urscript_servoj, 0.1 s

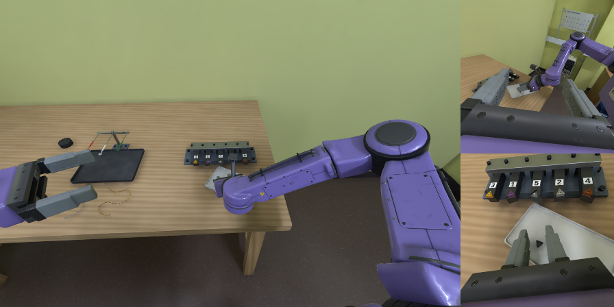R joints 104 34 55 118 10 75 87, 553 -98 39, 76 3 -65, 3 -100 0, 30. L joints 142 100 47 128 -4 -53 126, 420 191 311, 27 -96 -7, -96 -27 3, 94. Torso joints 699. Camera 129 -19 597, 69 -16 -70, -23 -97 0
servoj([1.8181, 0.5895, 0.9547, 2.0625, 0.1772, 1.3111, 1.5130]) # right
rq_move(174) # right
servoj([2.4761, 1.7441, 0.8238, 2.2345, -0.0743, -0.9293, 2.1998]) # left
rq_move(0) # left
set_torso([0.699])

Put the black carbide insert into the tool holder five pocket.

servoj([1.8004, 0.5820, 0.9487, 2.0513, 0.1590, 1.3084, 1.5254]) # right
rq_move(196) # right
